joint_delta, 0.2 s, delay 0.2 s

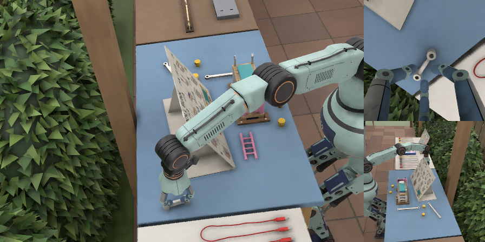R joints -27 62 34 -13 74 -71, 616 286 56, 7 -11 -99, -18 98 -12, 31, tips 0 -25 146, 20 12 146, -20 12 146. Torso joints 196. Base. Camera 548 1048 1164, 1 -70 -71, -99 8 -10

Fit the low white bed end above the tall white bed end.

R502525499499476500502t500500500i502501500m499501500 B500500500
